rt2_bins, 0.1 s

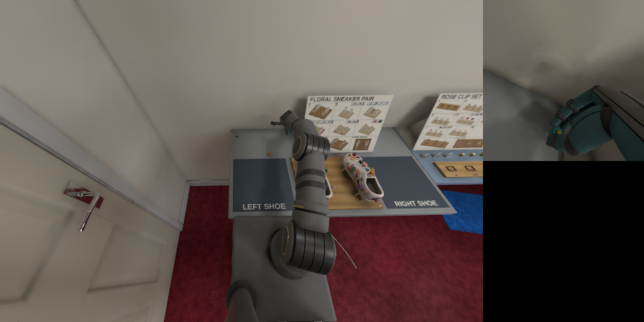R 694 -118 838, -1 -10 -100, 88 -48 4, 10, tips 12 25 105, 20 45 105, 5 49 106. Base. Head 0 56. Camera 12 159 1536, 56 0 -83, 0 -100 0

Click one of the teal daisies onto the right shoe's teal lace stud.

0 110 127 140 128 129 126 255 128 129 128 128 128 128 128 128 128 128 128 128 128 128
